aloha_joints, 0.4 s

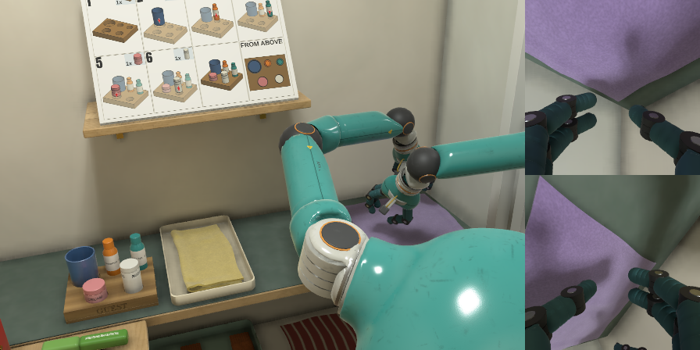R joints 135 31 -86 100 67 -66 42, 528 164 78, 51 34 -79, 27 81 52, 31, tips 0 -25 145, 12 24 146, -12 23 146. L joints 130 53 -92 75 -84 57 116, 718 82 78, 44 -24 -87, 43 90 -3, 32, tips 0 25 145, 12 -24 146, -12 -24 147. Torso joints 319. Base. Camera -610 146 703, 88 25 -42, 24 -97 -6
[2.277, 0.933, -1.610, 1.308, -1.471, 0.987, 2.031, 0.25, 0.000, 0.025, 0.145, 0.012, -0.024, 0.146, -0.012, -0.024, 0.147, 2.359, 0.541, -1.495, 1.746, 1.167, -1.154, 0.738, 0.25, 0.000, -0.025, 0.145, 0.012, 0.024, 0.146, -0.012, 0.023, 0.146, 0.319, 0.000, 0.000, 0.000]

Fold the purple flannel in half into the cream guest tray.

[2.284, 0.932, -1.614, 1.292, -1.455, 1.022, 2.089, 0.33, 0.000, 0.030, 0.145, 0.012, -0.029, 0.146, -0.012, -0.029, 0.147, 2.365, 0.555, -1.490, 1.722, 1.251, -1.149, 0.593, 0.33, 0.000, -0.030, 0.145, 0.012, 0.029, 0.146, -0.012, 0.029, 0.146, 0.319, 0.000, 0.000, 0.000]
